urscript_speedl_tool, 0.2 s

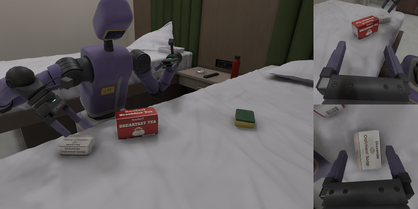R -251 287 491, 60 80 -1, -2 0 -100, 68. L 35 207 858, -36 7 -93, -92 12 37, 68. Camera 372, 0 41 91, 100 1 0

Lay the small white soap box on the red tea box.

speedl(in_tool([-0.041, 0.001, 0.069, -0.01, 0.00, 0.02]), a=5) # right
rq_move(0) # right
speedl(in_tool([0.000, 0.000, 0.000, 0.00, 0.00, 0.00]), a=5) # left
rq_move(0) # left
